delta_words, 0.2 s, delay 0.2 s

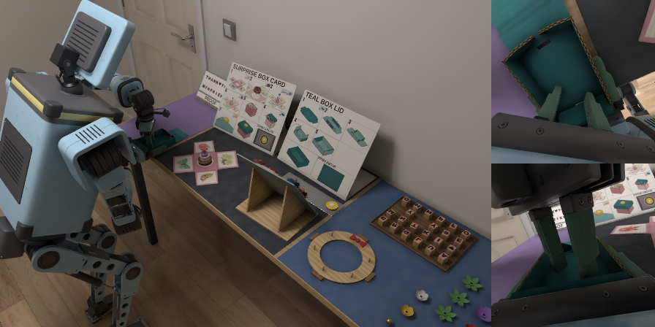R -418 1099 1563, 74 1 68, 68 1 -74, 101. L -437 1090 1545, 0 100 0, 1 0 -100, 40. Base. Camera 1917, -2 62 79, 100 3 0

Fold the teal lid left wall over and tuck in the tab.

R right 1 down 4 tipaway 0 close 5 L right 5 away 6 cw 32 B500500500
